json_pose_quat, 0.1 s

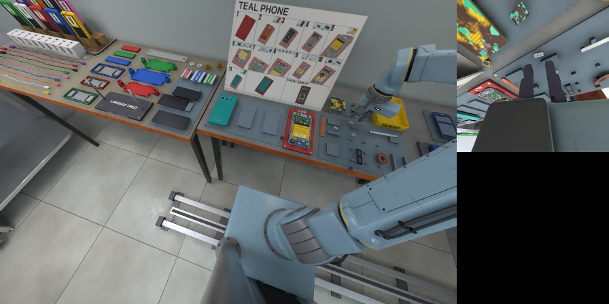R 512 -130 865, -1 0 -100, -34 -94 0, 19. Base. Camera 1 204 1309, 44 14 -89, 31 -95 0
{"arm": {"position": [0.512, -0.130, 0.865], "rotation": [0.001, -0.985, 0.173, 0.004], "gripper": 0.019}, "base": [0.000, 0.000, 0.000]}

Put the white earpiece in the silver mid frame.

{"arm": {"position": [0.516, -0.134, 0.862], "rotation": [-0.003, -0.988, 0.156, 0.002]}}
